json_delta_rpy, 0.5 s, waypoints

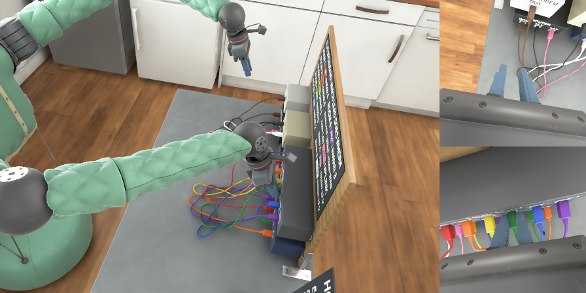R 1051 -43 140, 48 2 -88, 5 -100 1, 14. L 888 416 213, 39 2 -92, 6 -100 0, 22. Camera 960 -644 902, -9 68 -72, 97 22 8

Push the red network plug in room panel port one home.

{"right": {"position": {"x": -4.3, "y": 0.8, "z": 8.0}, "rotation": {"roll": 0.3, "pitch": -1.1, "yaw": -0.7}, "grip": 0.26}, "left": {"position": {"x": -0.6, "y": -0.3, "z": 0.6}, "rotation": {"roll": -0.2, "pitch": 0.1, "yaw": 0.6}}}
